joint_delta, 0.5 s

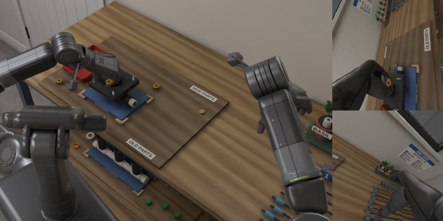R joints 117 27 -76 85 -103 96 -124, 543 -99 331, 0 0 -100, 100 0 0, 96, tips 15 -12 123, 21 106 124, 4 106 125, -13 107 122, -28 104 102. L joints -47 81 68 121 83 -66 -20, 405 439 147, 22 31 -93, -80 60 1, 10, tips 15 -28 124, 15 -61 126, 7 -45 62, -10 -43 56, -22 -42 51. Torso joints 255. Base. Camera -89 -452 1061, 44 53 -72, 77 -64 0

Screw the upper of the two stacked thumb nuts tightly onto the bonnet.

L497515489518471510551490t501485496i502513495m500500500r500501500l500500500 B500500500
